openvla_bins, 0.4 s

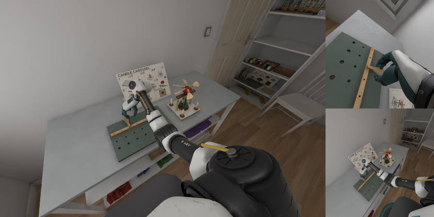R -209 48 733, -5 71 71, -93 22 -30, 22, tips 15 28 124, 24 65 125, 6 66 125, -10 40 66, -21 39 59. Base. Head -36 45. Camera 683, 2 -69 -72

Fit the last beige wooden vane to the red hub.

108 161 148 128 107 105 59 128 128 128 128 128 128 128 128 128 128 128 128 128 128 128 128 128 128 128 128
